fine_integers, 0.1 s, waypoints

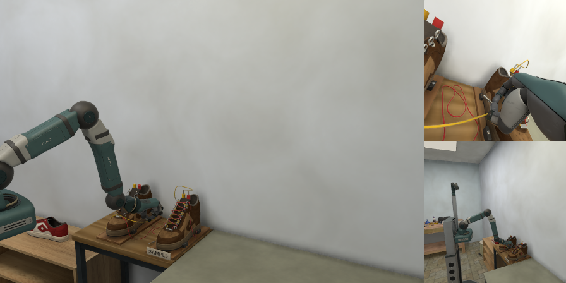R 653 -92 99, 44 4 -90, 85 -33 40, 0, tips 18 38 106, 19 52 108, 7 44 64. Camera -510 -1370 876, 74 62 -25, 64 -77 0
65329,-9213,9946,23292,16618,5734,0,1751,3762,10613,1905,5229,10765,676,4428,6417

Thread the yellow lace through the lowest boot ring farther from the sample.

64441,-6684,9803,21695,18258,3221,0,1780,4139,10423,1995,4993,10627,673,4384,6440
